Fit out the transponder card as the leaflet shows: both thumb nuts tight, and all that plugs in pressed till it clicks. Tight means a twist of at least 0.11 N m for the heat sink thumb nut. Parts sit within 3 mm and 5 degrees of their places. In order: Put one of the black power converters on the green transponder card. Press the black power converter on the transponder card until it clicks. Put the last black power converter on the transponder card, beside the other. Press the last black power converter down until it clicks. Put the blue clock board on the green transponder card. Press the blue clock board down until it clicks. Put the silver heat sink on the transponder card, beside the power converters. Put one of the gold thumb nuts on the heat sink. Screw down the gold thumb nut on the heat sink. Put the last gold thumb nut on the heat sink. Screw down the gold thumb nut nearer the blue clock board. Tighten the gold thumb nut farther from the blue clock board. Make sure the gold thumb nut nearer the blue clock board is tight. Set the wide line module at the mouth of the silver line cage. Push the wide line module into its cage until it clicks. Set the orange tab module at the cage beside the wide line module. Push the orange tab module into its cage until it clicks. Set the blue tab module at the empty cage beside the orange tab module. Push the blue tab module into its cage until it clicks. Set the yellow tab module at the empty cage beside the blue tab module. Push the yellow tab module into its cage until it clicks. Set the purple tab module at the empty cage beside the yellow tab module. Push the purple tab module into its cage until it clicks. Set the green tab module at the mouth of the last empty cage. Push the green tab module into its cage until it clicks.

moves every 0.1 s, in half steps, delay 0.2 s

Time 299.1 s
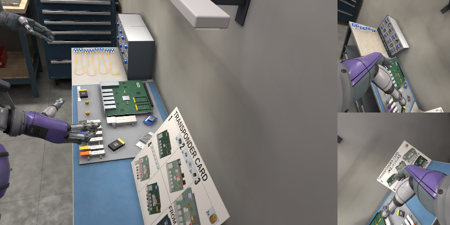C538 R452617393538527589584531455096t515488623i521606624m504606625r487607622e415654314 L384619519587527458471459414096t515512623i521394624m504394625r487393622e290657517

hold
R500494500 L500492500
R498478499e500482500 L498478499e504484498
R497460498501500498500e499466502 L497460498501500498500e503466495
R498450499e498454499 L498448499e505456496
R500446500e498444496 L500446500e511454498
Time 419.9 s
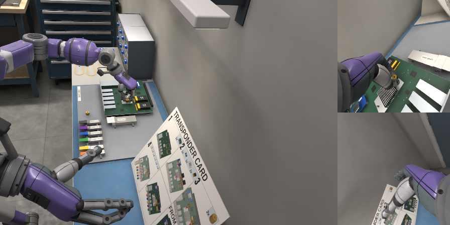C538 R485600330572527564557530423096t515488623i521606624m504606625r487607622e416636274 L472689515499600500406499533002t517465624i516440625m506455563r490457556e379633515

hold
hold
hold
Lt501493498i501508498
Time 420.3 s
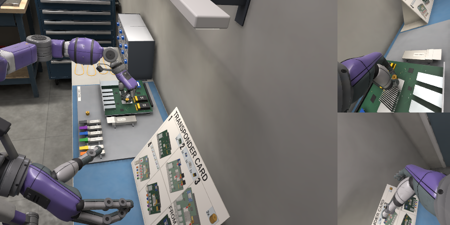C538 R485600330572527564557530423096t515488623i521606624m504606625r487607622e416636274 L472689515500600500411500546002t516465624i516440625m506455563r490457556e381634514

L500500500500492500500t501500500i500500501
L500500500500464500500t500501500i500499500
L499500502499436502500t500502500i500499499
L497500500500422500500i500499499
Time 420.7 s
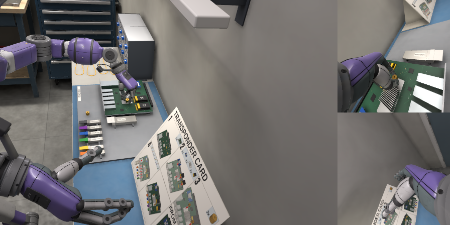C538 R485600330572527564557530423096t515488623i521606624m504606625r487607622e416636274 L473689515500600500407500536004t516466624i516439626m506455563r490457556e379633515

L498500499500420500500
L501500498500424500500
L502500501500414500500e511520495
L502500501500400500500
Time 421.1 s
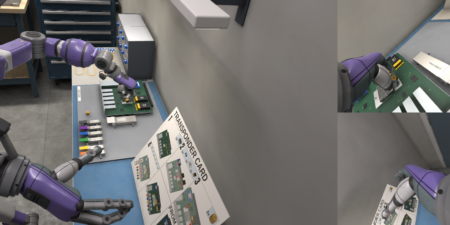C538 R485600330572527564557530423096t515488623i521606624m504606625r487607622e416636274 L472689515499600500402499480006t516467624i516437625m506455563r490457556e375631516

L500500503501392498500
L500500503501392498500
L499500502500420500500t500502500m500500502r500501503
L500500500502462501500r500502504
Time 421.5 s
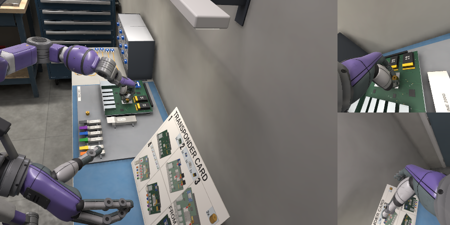C538 R485600330572527564557530423096t515488623i521606624m504606625r487607622e416636274 L472689515500600499444500417006t516468624i516437625m506455563r490457556e384637513

hold
Lm500500502
Lt499500500i499500500m500500502r500501503
Lt499501500i499499500m500502505r500501504
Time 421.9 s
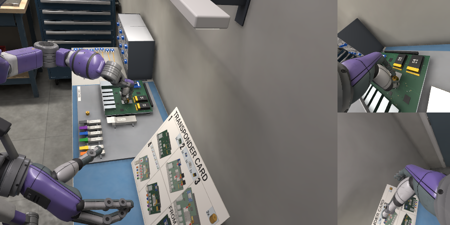C538 R485600330572527564557530423096t515488623i521606624m504606625r487607622e416636274 L472689515500600500459500409008t516469624i516437625m506455565r490459560e388638511

Lm500501504r500501505
hold
Li500499500m500499506r500500502
Lt500499500i500501500
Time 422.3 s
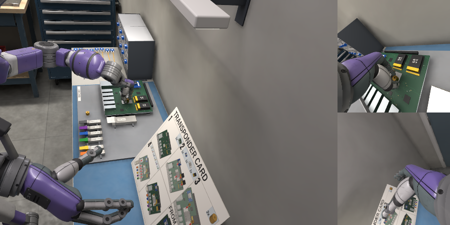C538 R485600330572527564557530423096t515488623i521606624m504606625r487607622e416636274 L472689515500600500459500409009t515470624i515436625m507457569r490460565e388638511

L500500500500502500500t501484495i502515495m500500502r500500499
L500500500500504500500t504464483i506534483m500500497r500500497
L500500500500504500500t508450466i511546466
L500500500500528500500t510449463i512546462m500500497r500500497
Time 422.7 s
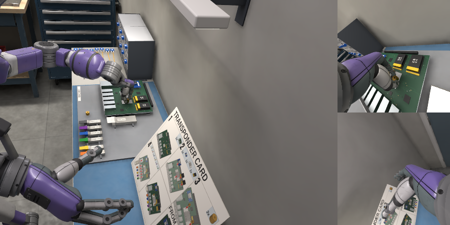C538 R485600330572527564557530423096t515488623i521606624m504606625r487607622e416636274 L472689515500600500457500410002t515466623i516441624m507456572r490460564e388638511

L500500500499568502500i511546462m500500497r500500497e450480519
L502498501497596500500i512547462m500500497
L503498502498604499500t510453465m500500497r500500497
L503498502500600497500t510455466i513550461m500500497r500499497
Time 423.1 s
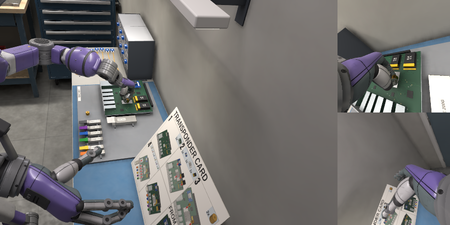C538 R484599330572526564557530424096t515488623i521606624m504606625r487607622e416637274 L472690514498600500424499435000t515461622i516438623m507456568r490460561e380635514

L504498501500588497500
L506498499498584499500t508456467m500500497r500499498
L507498497498584499500
L508498496498586499500
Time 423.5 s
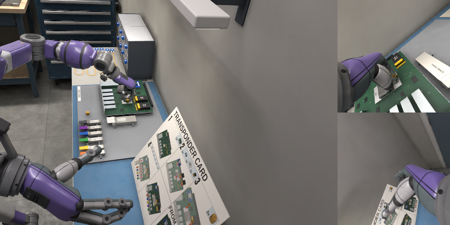C538 R485600330572526564557530424096t515488623i521606624m504606625r487607622e416637275 L471690515498600501400498497000t518460621i516437623m507456565r490459557e374634515

L506498495498574499500m500499499r500499499
L506496492497544498500
hold
hold
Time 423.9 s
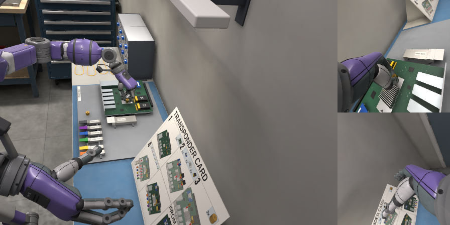C538 R485600330572527564557530423096t515488623i521606624m504606625r487607622e416636275 L472690516500600500411499545000t518460621i516438623m507455563r490458556e380636514

hold
L506498492500500500500t503468482i508538479r500499500
L505498493500494500500t501492497i502510497r500499500
L503498492500466500500t500499500i500500501r500501500e480484508
L502500494500436500500i500499500r500501500
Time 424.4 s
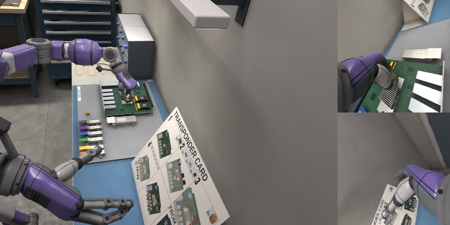C538 R485599330572527564557530423096t515488623i521606624m504606625r487607622e416636274 L472690515500600500411500545000t517461622i516438623m507455563r490457556e380636514

L501500496500422500500
L502500497500418500500
L502500497498418499500t500496500i501503500m499501511r500502509e496512499
L503500500498410499500t502481493i503518494m499501508r500501507
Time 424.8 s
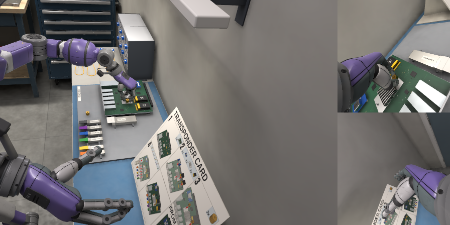C538 R485600330572527564557530423096t515488623i521606624m504606625r487607622e416636274 L472689515499600500400499501003t516464623i516436623m507455563r490458556e374633515

L503500500500398500500t505465481i506533484m500500504r500500503e533530489
L503498500503394500500t506462477i506536480m500500497r500500497
L502498501503392500500t505468483i505529486r500500497
L502498501503422500500t504474488i503523490m500500497r500500497
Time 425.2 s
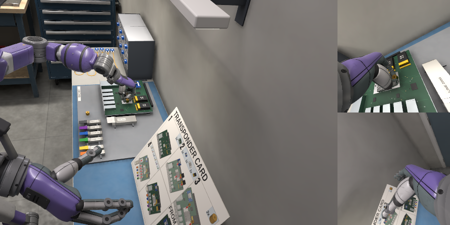C538 R485599330572526564557530423096t515488623i521606624m504606625r487607622e416636274 L472690514499600499423498437000t515462623i516439623m506456570r490459562e380639513

L500498503503464500500t504480492i502516494m500500497r500499497
Lt503487496i498510497m500500497
Lt507492497i493505498m500500497r500499498
Lt509492498i497503499m500499498r500499499
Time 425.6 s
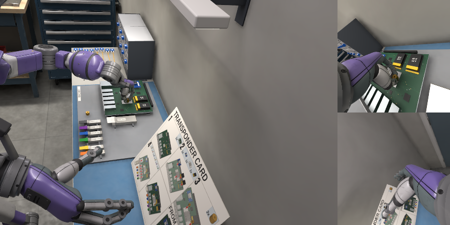C538 R485600330572527564557530423096t515488623i521606624m504606625r487607622e416636274 L472689514500600500458500409000t512462623i521440624m506456566r490459558e388641510

Lt509478491i501515494m500499500r500499500
L505500503500502500500t509464481i505528486r500500501
Lt510454469i509539475
L506498502500504497500m500500499r500500499
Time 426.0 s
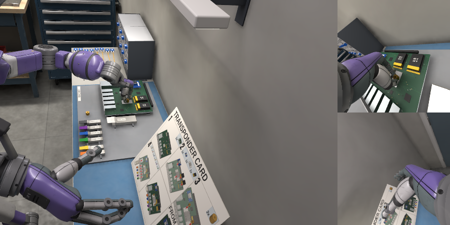C538 R484600330572526564557530423096t515488623i521606624m504606625r487607622e416636274 L471689515499600500458500409000t515463623i516440623m506456564r490458557e387641511

L508498499500534497500t513456470i508536477
L506498492499574502500t505519508i498491504m500500501r500500501
L501498491499598502500t505520508i498492504m500501508r500502507e439476520
L500500490498604499500e446472518
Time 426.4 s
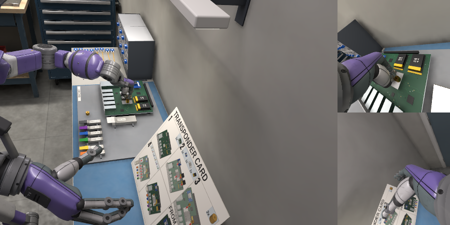C538 R485600330572527564557530423096t515488623i521606624m504606625r487607622e416636275 L472689516499600500443500418000t510447617i517447621m506455563r490458556e382640513

L500502490498598499500t505519506r500501506e465476512
L502502494498588499500t508515504m500500502r500500504e484486506
L502498501500554497500t503505501m500500502
Lt500499500i500502500m500500502
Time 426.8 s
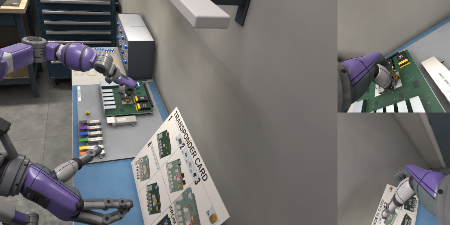C538 R485600330572527564557530423096t515488623i521606624m504606625r487607622e416636274 L472689515499600500402499478005t514467625i515438626m506457571r490460564e375635515

Lt499496499m500500502
L500500500500500500500t499498499i500501500m500500502
Lt500505499i500495499
Li500494499
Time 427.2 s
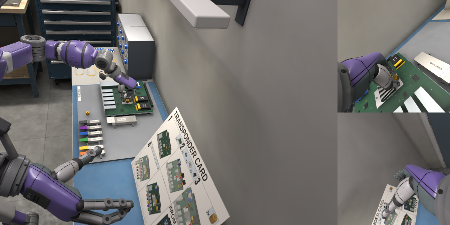C538 R485600330572527564557530423096t515488623i521606624m504606625r487607622e416636274 L473689515500600500400500493005t516468625i515438626m507457574r490459566e374635515

Lt500505500
hold
hold
L500498500
